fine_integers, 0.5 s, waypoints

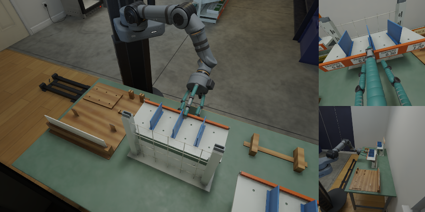R 778 30 152, 67 -68 -30, -51 -72 47, 64. Base. Camera 1191 -228 768, -62 21 -75, 35 94 -3
77766,2972,15169,20587,-2844,12161,6449,0,0,0

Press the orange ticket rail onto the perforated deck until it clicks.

77821,2885,15851,20807,-2754,11915,4497,5,5,1
